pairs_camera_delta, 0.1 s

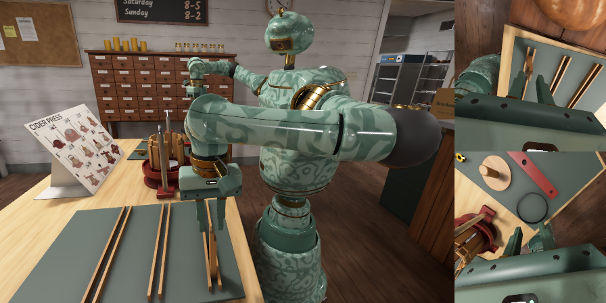R -152 -208 1130, -2 94 35, 48 -29 82, 34. L -33 145 445, -1 93 36, -98 5 -17, 26. Base. Camera 442, 2 -93 -36

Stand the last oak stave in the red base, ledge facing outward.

R: position x=+0 y=+0 z=+0 | L: position x=-1 y=+17 z=+6 rotation rx=+0.0 ry=+0.0 rz=+0.1 | base forward=+0 left=+0 turn_left=+0.0
